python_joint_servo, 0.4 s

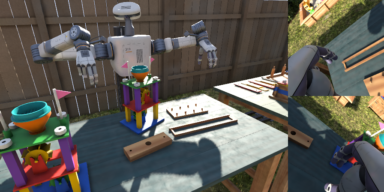R joints 110 79 -87 123 80 -80 45, 477 -331 302, 0 0 -100, 100 0 0, 42, tips 15 18 124, 24 75 126, 6 76 126, -10 40 66, -21 39 59. L joints 116 77 -94 123 80 -79 47, 481 320 303, 0 0 -100, -100 0 0, 90, tips 15 5 124, 24 -99 125, 6 -100 125, -10 -40 66, -22 -39 60. Torso joints 590. Base. Camera 1243 -389 529, -85 34 -40, 39 92 -4
right.servo_j([1.913, 1.384, -1.511, 2.153, 1.391, -1.400, 0.779])
right.gripper.move(0.042)
right.move_thumb(0.015, 0.018, 0.124)
right.move_index(0.024, 0.075, 0.126)
right.move_middle(0.006, 0.076, 0.126)
right.move_ring(-0.010, 0.040, 0.066)
right.move_little(-0.021, 0.039, 0.059)
left.servo_j([2.027, 1.342, -1.638, 2.151, 1.392, -1.387, 0.824])
left.gripper.move(0.090)
left.move_thumb(0.015, 0.005, 0.124)
left.move_index(0.024, -0.099, 0.125)
left.move_middle(0.006, -0.100, 0.125)
left.move_ring(-0.010, -0.040, 0.066)
left.move_little(-0.022, -0.039, 0.060)
torso.move(0.590)
base.move(0.000, 0.000, 0.000)

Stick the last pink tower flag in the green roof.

right.servo_j([1.891, 1.592, -1.468, 2.072, 1.469, -1.369, 0.488])
right.gripper.move(0.070)
right.move_thumb(0.015, 0.005, 0.124)
right.move_index(0.024, 0.090, 0.126)
right.move_middle(0.006, 0.089, 0.125)
left.move_thumb(0.015, 0.005, 0.125)
left.move_index(0.023, -0.099, 0.126)
left.move_middle(0.006, -0.099, 0.125)
